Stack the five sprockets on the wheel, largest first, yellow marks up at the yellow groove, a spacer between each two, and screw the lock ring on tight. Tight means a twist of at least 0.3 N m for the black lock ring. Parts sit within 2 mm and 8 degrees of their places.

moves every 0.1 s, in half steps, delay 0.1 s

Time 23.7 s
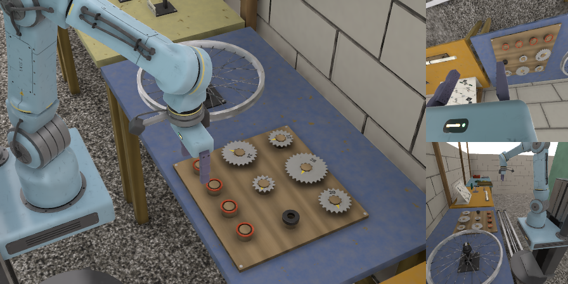C543 R484691452500600500455500589072e414623491

hold
B500496500
B500485500
B500471500
B500458500
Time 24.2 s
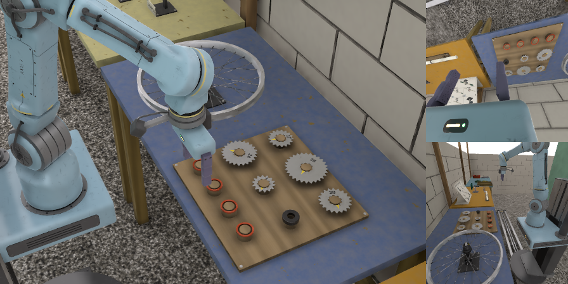C543 R485691449500600499455500589072e415623489

B500448500
B500443500
B500444501
B500448501
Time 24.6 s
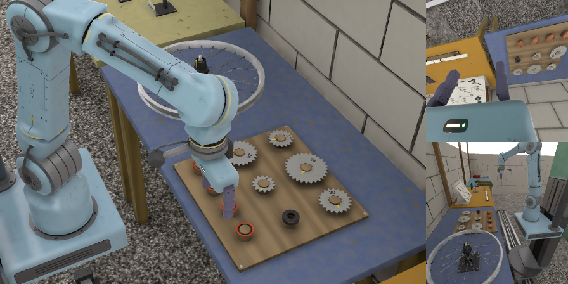C543 R496691428500600500455500589072e424623470

B500457500
B500469500
B500483500
hold
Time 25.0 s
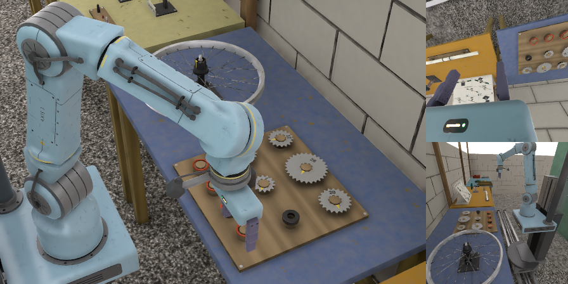C543 R504691412500600500455500589072e433623451

hold
hold
hold
hold
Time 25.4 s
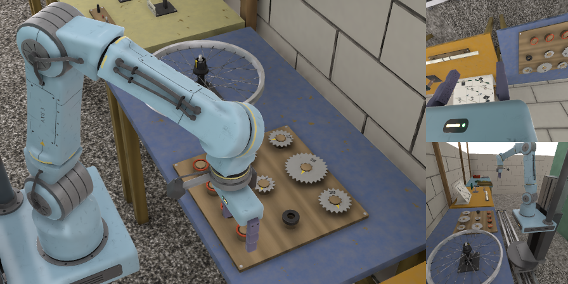C543 R503691413500600500455500589072e433623451

hold
R502502509498496499460
R507504519497492497460
R513508537495484496460
R517512550491476494468
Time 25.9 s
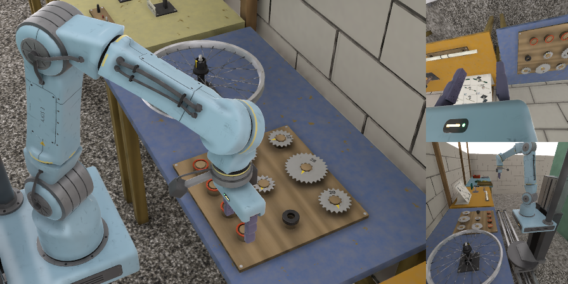C543 R505692417501600497449503586045e432623453

R522520564490470491500
R524526571488466491500
R526532571488464491500
R526536573489464489500
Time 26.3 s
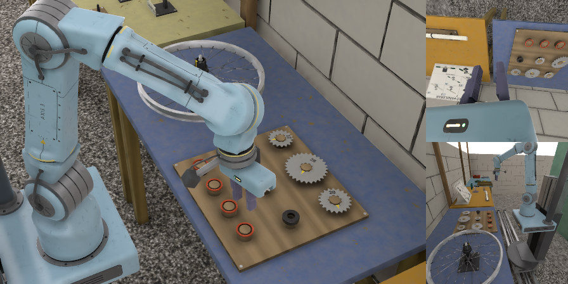C543 R510698432509599490430514570027e430622457

R526540571489464487500
R525542569491466487500
R523544566493466486500
R523546566493464486500
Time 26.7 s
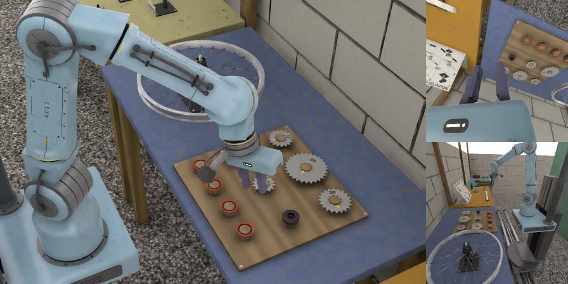C543 R516707447522597487416525548027e431622459

R523548566493464486500
R523550566494466484500
R522550564496466484500
R522552564498464485500
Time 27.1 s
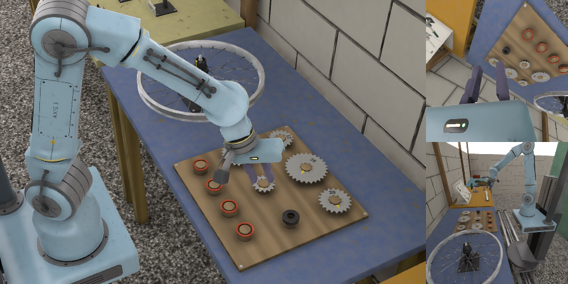C543 R520716460534593490410536526027e435623460

R524554565498464483500
R523552562498466483500
R519546553500470485500
R515540545501474488500
